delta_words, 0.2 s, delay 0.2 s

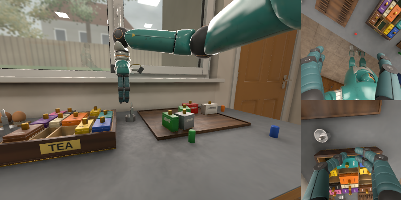R -109 67 451, 0 100 -5, 28 -4 -96, 18, tips 0 -18 145, 12 17 146, -12 17 147. L -378 -211 71, 0 100 0, 69 0 72, 126, tips 0 75 145, 12 -74 147, -12 -74 147. Base. Head -46 9. Camera 205, 0 16 99, 100 0 0

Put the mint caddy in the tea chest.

R right 102 away 1 ccw 4t500500500i500501500m500500500 L right 0 B500500500
